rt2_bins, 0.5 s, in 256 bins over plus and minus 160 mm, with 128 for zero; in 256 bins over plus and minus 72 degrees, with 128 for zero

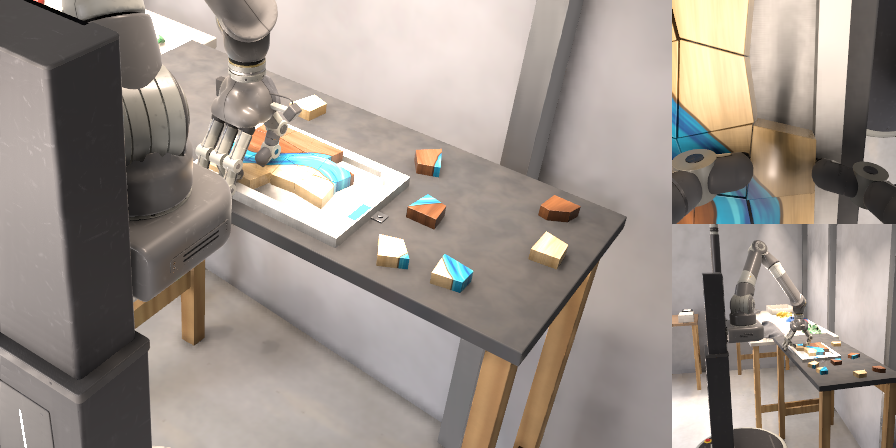R 410 75 36, -1 -7 -100, -100 7 0, 40, tips 0 -33 159, 30 94 176, 0 29 160, -30 95 176. Base. Camera -679 -729 926, 70 40 -59, 55 -83 9

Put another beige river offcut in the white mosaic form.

0 128 128 128 128 128 128 174 128 120 130 128 134 126 128 139 131 128 134 125 128 128 128
